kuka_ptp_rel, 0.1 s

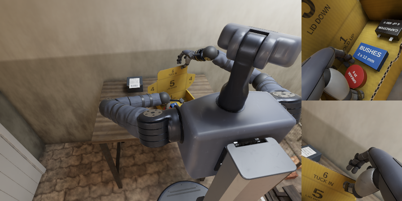R joints 65 31 -56 108 38 -69 56, 610 -32 293, 26 32 -91, 92 20 33, 26, tips 15 26 125, 24 67 125, 7 67 125, -10 40 66, -21 39 60. L joints 63 36 -95 105 27 -59 70, 514 71 17, 1 0 -100, -95 31 -1, 66, tips 15 -5 124, 24 -87 126, 6 -85 125, -10 -40 66, -22 -39 59. Torso joints 768. Base. Camera -278 274 873, 72 -9 -69, -16 -99 -4

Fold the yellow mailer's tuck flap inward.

R: PTP_REL {A1 -0.54, A2 0.04, A3 -0.17, A4 -0.11, A5 -0.46, A6 0.48, A7 0.02}
R: GRIP(24.0)
L: PTP_REL {A1 -0.25, A2 -0.22, A3 -0.02, A4 -0.36, A5 -0.21, A6 0.17, A7 0.05}
L: GRIP(64.9)
L: SET_thumb({thumb_x -0.4, thumb_y -0.9, thumb_z -0.2})
